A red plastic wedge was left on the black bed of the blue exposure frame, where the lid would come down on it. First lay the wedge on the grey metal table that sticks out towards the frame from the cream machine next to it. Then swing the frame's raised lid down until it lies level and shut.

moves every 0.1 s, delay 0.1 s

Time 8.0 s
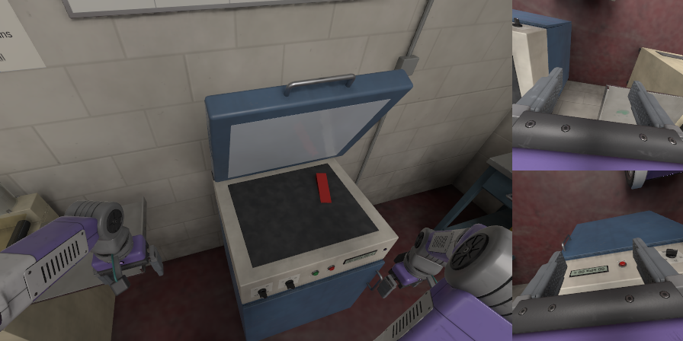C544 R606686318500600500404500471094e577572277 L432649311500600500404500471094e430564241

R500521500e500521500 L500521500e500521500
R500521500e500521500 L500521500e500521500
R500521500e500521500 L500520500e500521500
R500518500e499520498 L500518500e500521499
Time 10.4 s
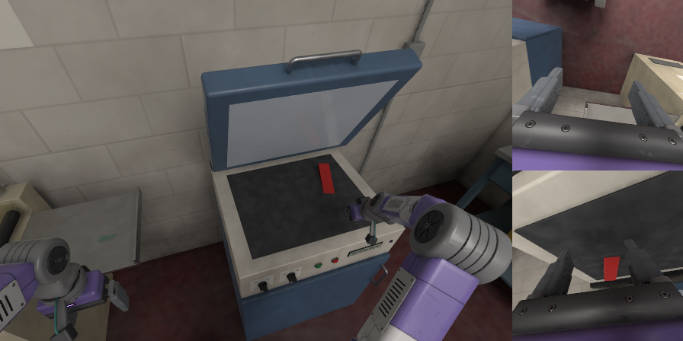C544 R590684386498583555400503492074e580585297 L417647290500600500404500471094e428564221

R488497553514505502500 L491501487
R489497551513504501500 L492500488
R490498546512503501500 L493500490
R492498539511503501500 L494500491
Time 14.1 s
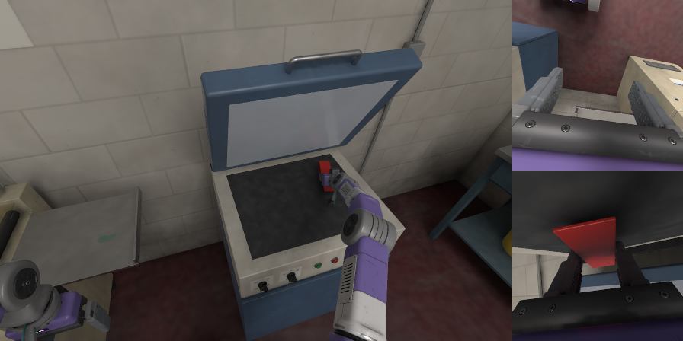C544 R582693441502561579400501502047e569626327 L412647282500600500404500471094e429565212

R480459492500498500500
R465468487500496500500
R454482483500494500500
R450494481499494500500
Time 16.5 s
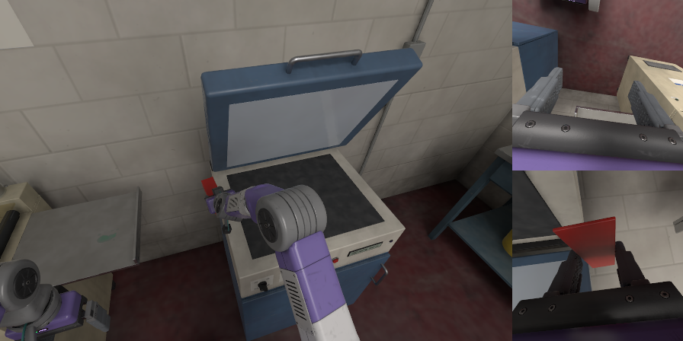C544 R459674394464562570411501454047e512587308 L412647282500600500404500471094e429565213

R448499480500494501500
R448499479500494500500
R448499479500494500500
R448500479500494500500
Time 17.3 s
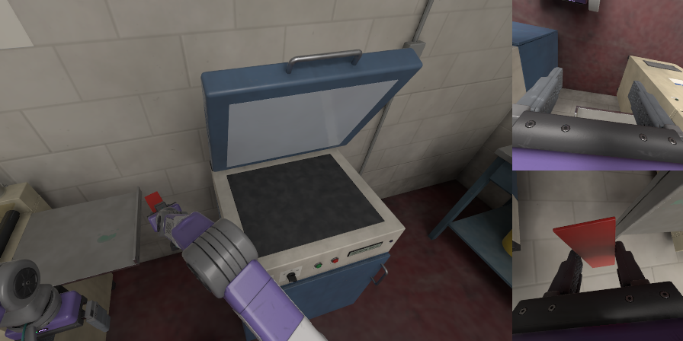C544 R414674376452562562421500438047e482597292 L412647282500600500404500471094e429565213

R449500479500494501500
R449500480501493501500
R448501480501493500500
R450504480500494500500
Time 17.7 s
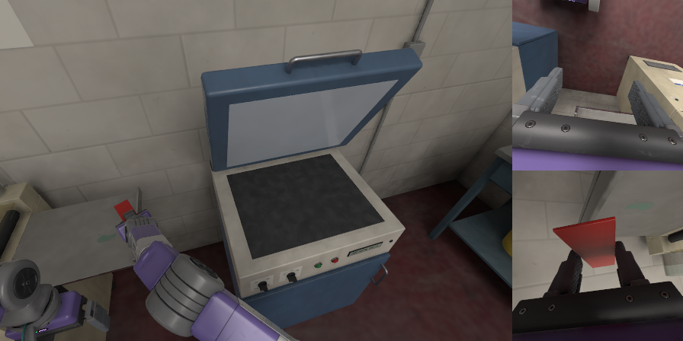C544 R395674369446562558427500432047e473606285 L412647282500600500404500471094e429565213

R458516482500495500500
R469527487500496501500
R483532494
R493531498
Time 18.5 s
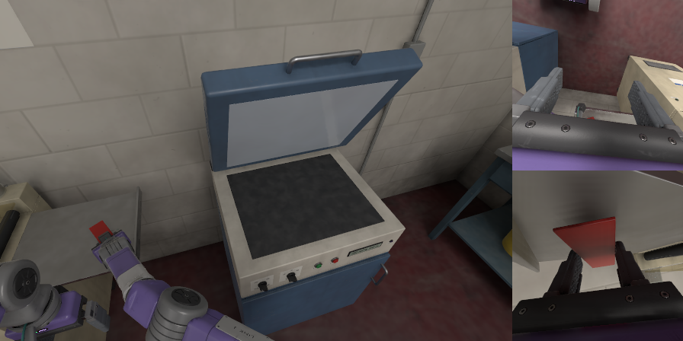C544 R375692361442562553433500426047e465634284 L412647282500600500404500471094e429565213

hold
hold
hold
R500502500
R500504500
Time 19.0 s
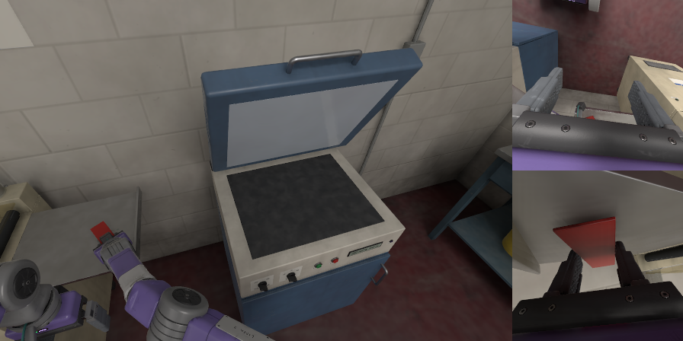C544 R375693361442562553432500426047e465635284 L412647282500600500404500471094e429565213

R500506500
R500505500
R500505500
R500507500
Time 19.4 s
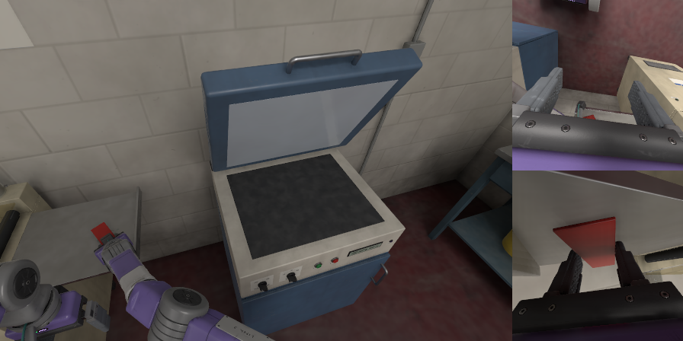C544 R375694361442561553433500426047e465636284 L412647282500600500404500471094e429565213

R500500500
hold
hold
hold
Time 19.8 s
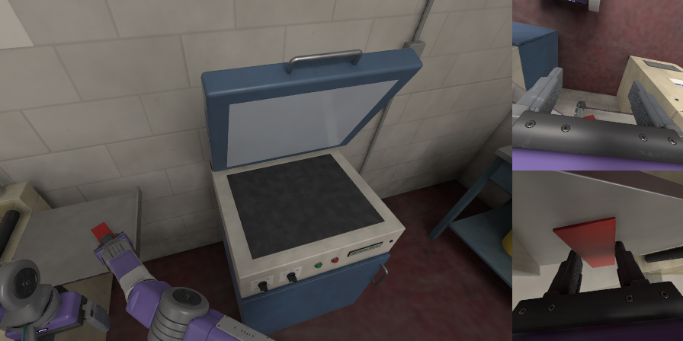C544 R375694361442561553432500426047e465636284 L412647282500600500404500471094e429565213

hold
hold
R500500500500500499523
hold
hold
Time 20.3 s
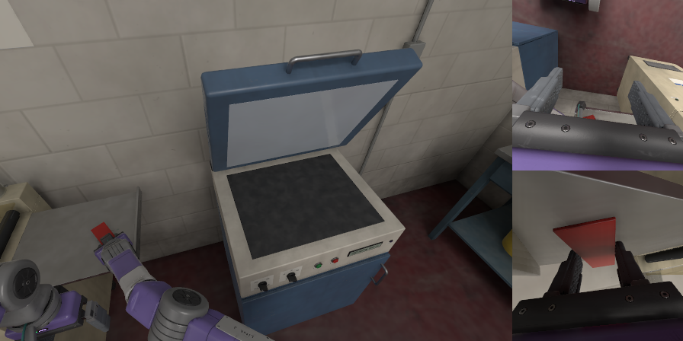C544 R375694361442562553432500426051e465636284 L412647282500600500404500471094e429565213

hold
hold
hold
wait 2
R503485498
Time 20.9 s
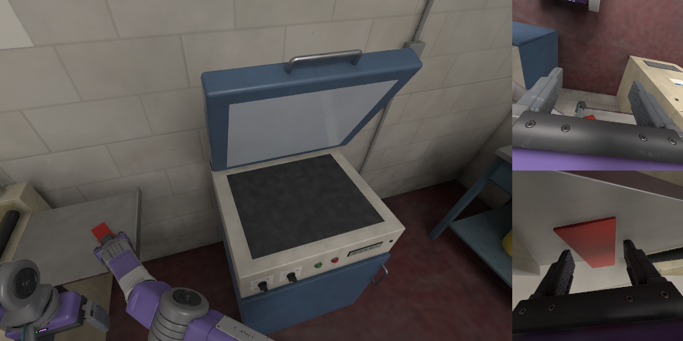C544 R375694361442562553432500426070e465636284 L412647282500600500404500471094e429565213

R507469495
R513457492500501502500
R521455492499502503500
R530457493498504505500
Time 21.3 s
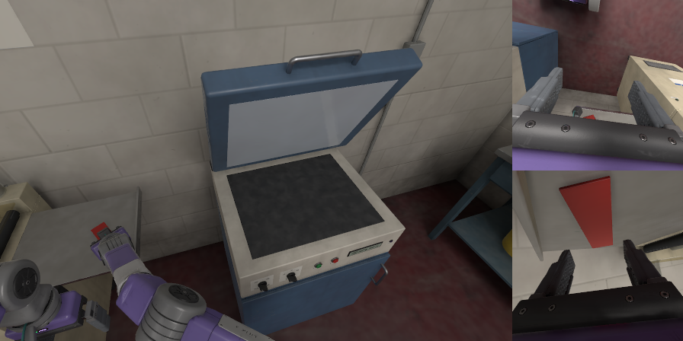C544 R381678358441560554431498427070e467615280 L412647282500600500404500471094e429565213

R535465495497506507500
R524480497
R510493500
hold
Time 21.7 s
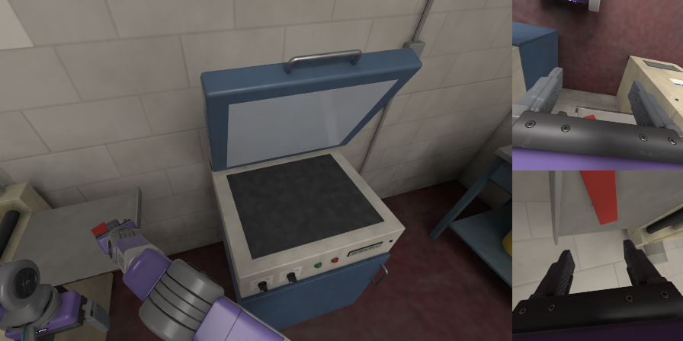C544 R390668356440558555428492431070e475599281 L411647282500600500404500471094e428565213

R500500501499501500465
R514495501498503503500e516485512
R532487500497506507500e540468531
R545479501497509510500e555462537
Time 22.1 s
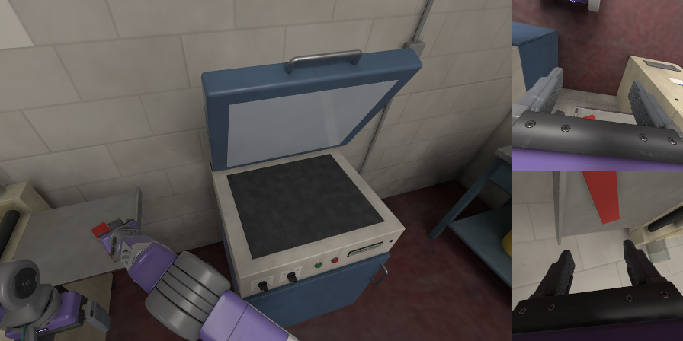C544 R395667357440557556426488433070e478596283 L412647282500600500404500471094e429565213

R548475499496509512500
R549475498496509512500
R550476499496509512500
R550476500495509512500
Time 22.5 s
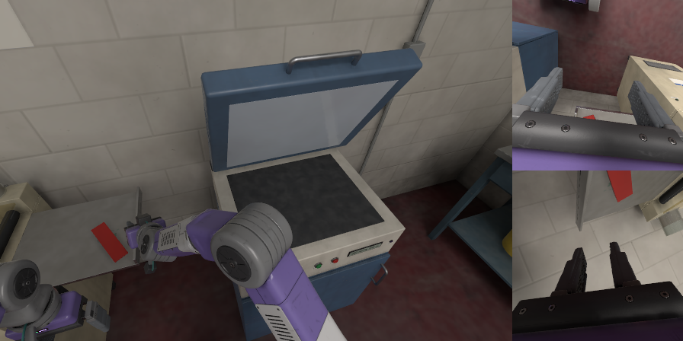C544 R418655356439549562421470446035e507579296 L412647282500600500404500471094e429565213

R551475502495509512500
R550474502495510512500
R550474503496510512500
R549473505496509512500
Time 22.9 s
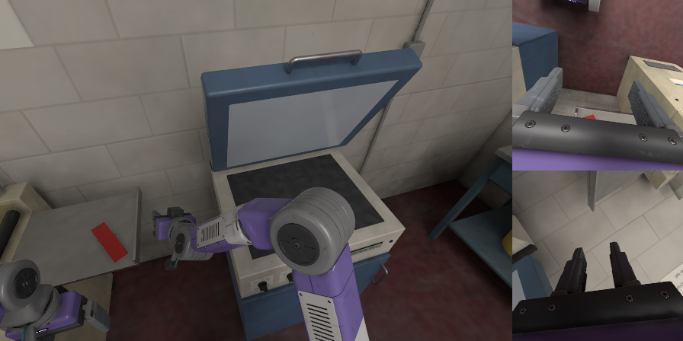C544 R436645356440543567421455458035e522573295 L412647282500600500404500471094e429565213

R549471507495509512500
R548470509495510512500
R547469509496510512500
R546469510496509511500
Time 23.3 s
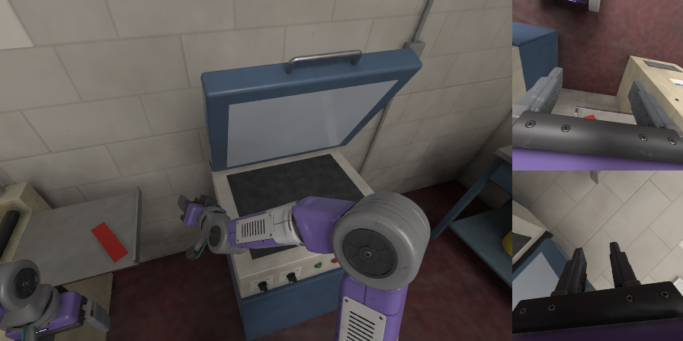C544 R460631359443536574427437474035e545566286 L412647282500600500404500471094e429565213

R545467512496509511500
R544466514496509511500
R543466514496509511500
R542465515496509511500
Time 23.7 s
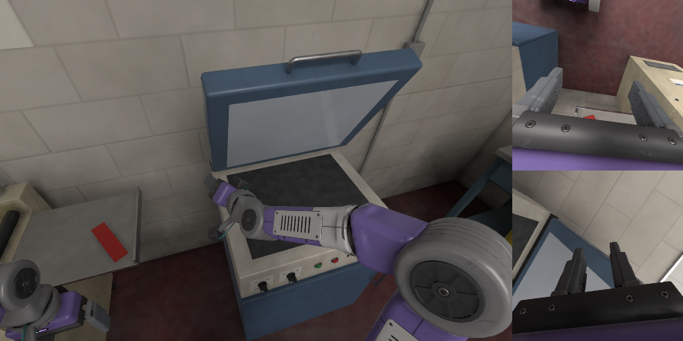C544 R477619364447532578434426485035e556564276 L412647282500600500404500471094e429565213

R541464516496509511500
R541464518496508510500
R539463518496508510500
R535466517497508509500
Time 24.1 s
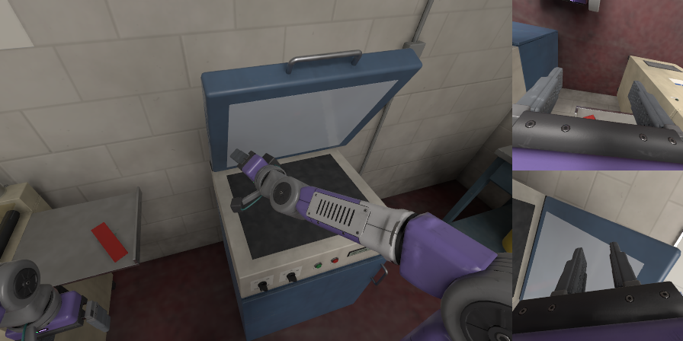C544 R496601372453529583447415499035e564563263 L412647282500600500404500471094e429565213

R525474513498506507500
R518482510498504505500
R516484509499503504500
R516483509499503504500e491497493
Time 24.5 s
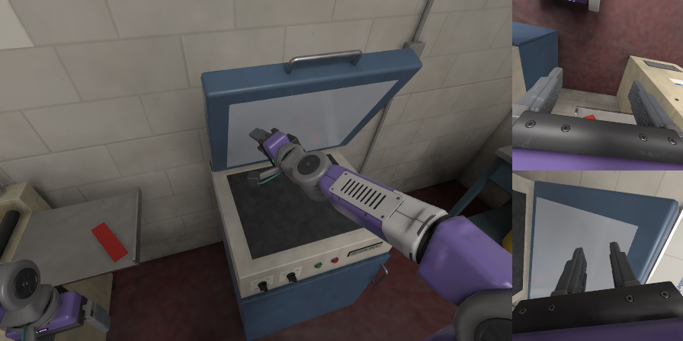C544 R506592377456527586455411505035e565563260 L412647282500600500404500471094e429565213

R518480510498504505500e487496493
R522477512498505506500
R525475513498506506500
R529471515497506507500
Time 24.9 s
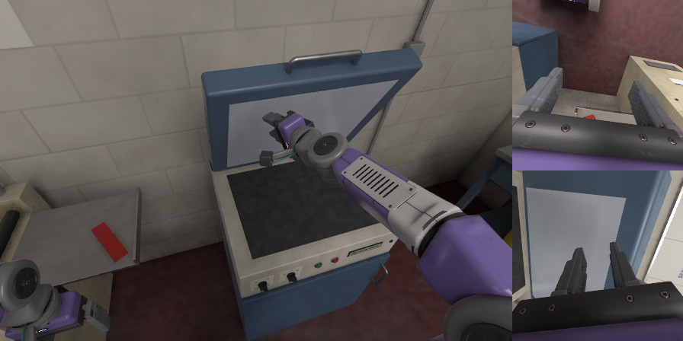C544 R513584381459526587462408509035e561562258 L412647282500600500404500471094e429565213

R534466519497507509500
R536463520497508510500
R537463521496508510500
R532467520497507509500
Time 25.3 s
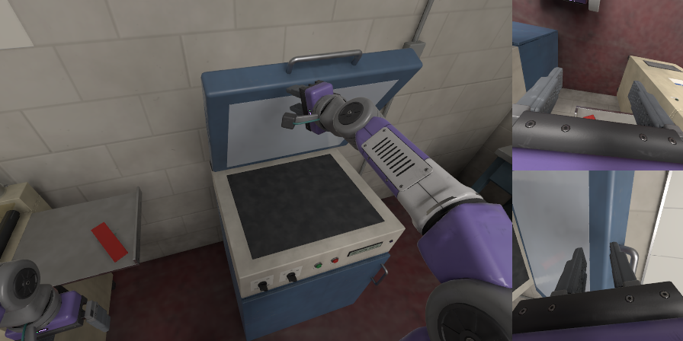C544 R527569388465525590475405517035e557561260 L412647282500600500404500471094e429565213

R525475519498506507500
R521478517498505506500
R519481520498505506500e529517530
R513487527499504505500e524520538
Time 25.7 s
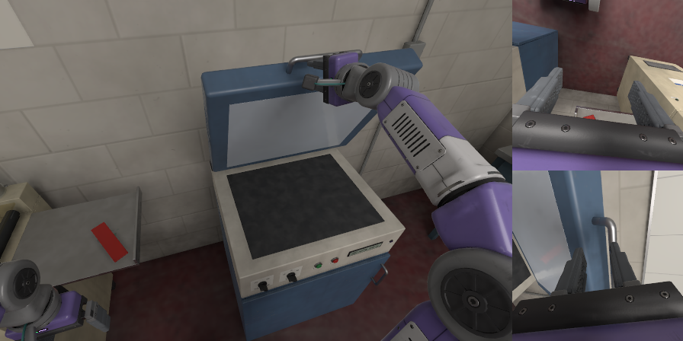C544 R539558396470526592487404523035e564564270 L412647282500600500404500471094e429565213

R504494532499503503500e513521543
R500500534500503502500
R496504532
R494506526
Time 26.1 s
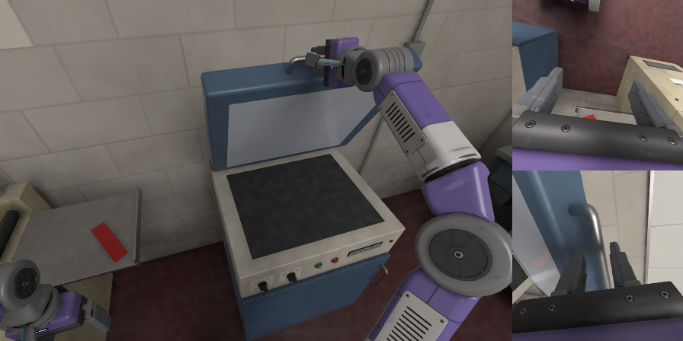C544 R540556409473526593493403525035e570573287 L412647282500600500404500471094e429565212

R494506520500500500500
R496503512
hold
R500499500
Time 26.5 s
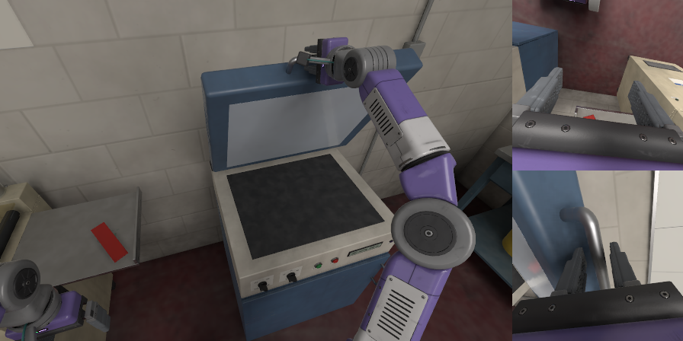C544 R538558417472526593493403525035e568578297 L412647282500600500404500471094e429565213

hold
R500500500500500500477
hold
hold
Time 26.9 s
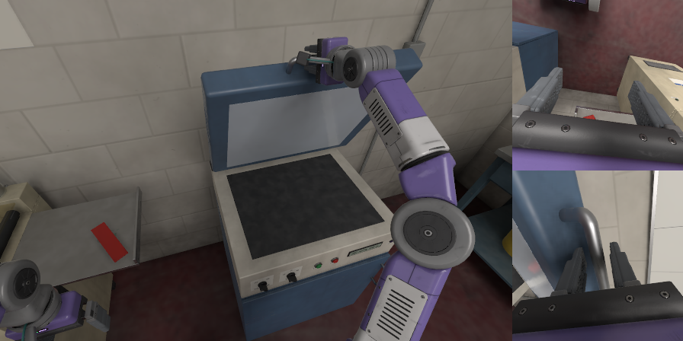C544 R538558417473526593493403525035e567578297 L412647282500600500404500471094e429565213

hold
hold
hold
hold
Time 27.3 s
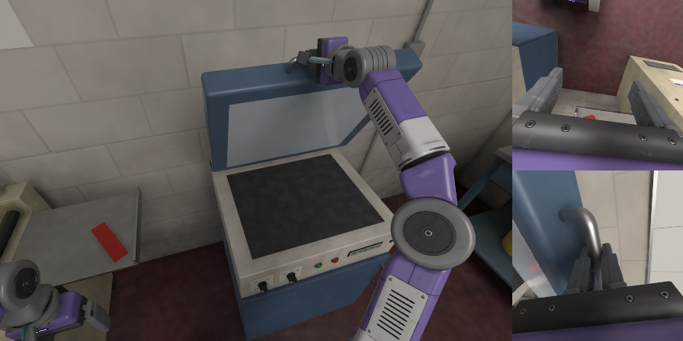C544 R538558417473525593493403524016e567578297 L412647282500600500404500471094e429565213

R502504494499499500500
R504510484497497500500
R508518473495495500500
R510524463494493500500
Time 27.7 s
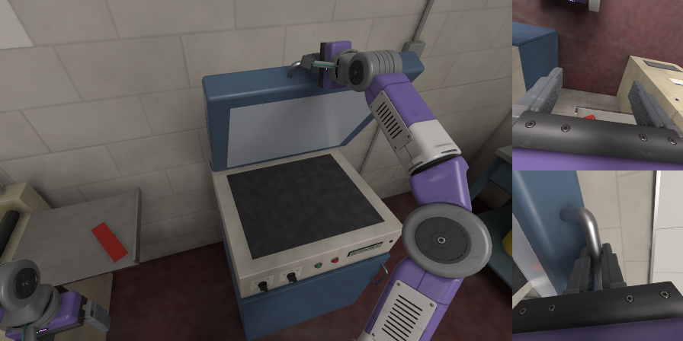C544 R539560412470527591492404526016e570576293 L412647282500600500404500471094e429565213

R510526464494493500500e506483458
R508522470495495500500e495484465
R507519476496496500500e489485472
R506519477496496500500e481484475
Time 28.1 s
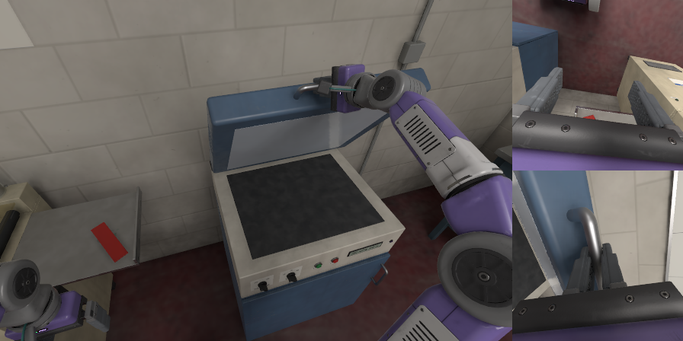C544 R543571397461534585490406533016e572568274 L412647282500600500404500471094e429565213

R506521477495496500500e469482478
R506522477495496500500e464484483
R506522478496496500500
R506523477496496500500
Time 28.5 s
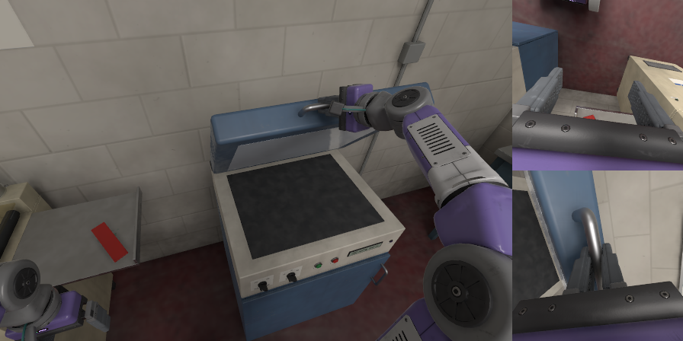C544 R546579388455538581489408537016e559562267 L412647282500600500404500471094e429565213

R507531471495494501500
R509539465494493501500
R510544463493493501500
R509545464493493501500
